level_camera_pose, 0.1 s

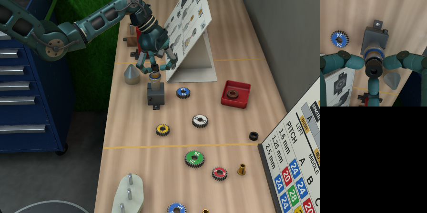R -36 721 953, 0 100 0, -96 0 27, 33, tips 0 -25 137, 21 12 137, -21 12 137. Base. Camera 858, -2 68 73, 100 3 0
R491680488500600500404500527033t500500500i500500500m500500500 B500500500

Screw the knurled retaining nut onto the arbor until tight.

R491680488500600500404500528023t500506500i495497500m505497500
